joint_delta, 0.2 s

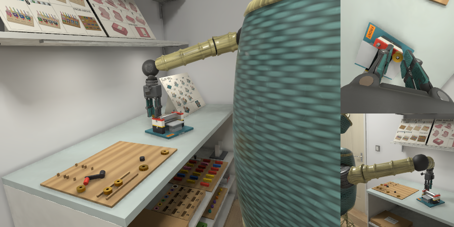R joints 108 34 63 85 -73 -75 -65, 857 -176 116, 0 1 -100, 94 34 1, 31. Torso joints 622. Base. Camera -102 480 395, 76 -60 -24, -63 -77 -7

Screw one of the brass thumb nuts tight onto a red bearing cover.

R487504522499488485238500 T499 B500500500
